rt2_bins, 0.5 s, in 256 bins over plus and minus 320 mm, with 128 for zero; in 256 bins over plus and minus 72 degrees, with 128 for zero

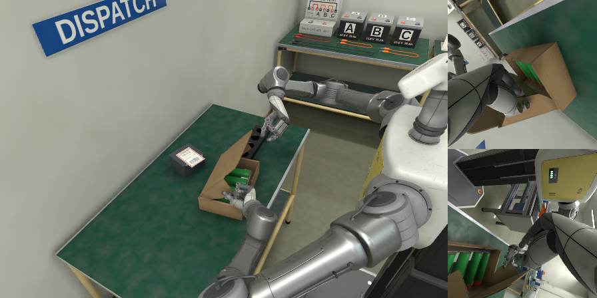R 497 -101 254, 33 67 -66, -93 37 -8, 6, tips 16 34 134, 17 67 135, 7 47 80, -11 44 71. L 555 121 132, 98 -10 -16, 15 94 32, 0, tips 17 -43 134, 18 -58 135, 7 -48 67, -11 -47 60. Base. Camera 208 726 939, 38 -66 -65, -88 -48 -3

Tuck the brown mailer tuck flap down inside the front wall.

0 145 150 137 128 135 169 241 128 128 128 128 128 128 128 128 128 128 128 128 128 128 128 128 128 128 255 128 128 128 128 128 128 128 128 128 128 128 128 128 128 128
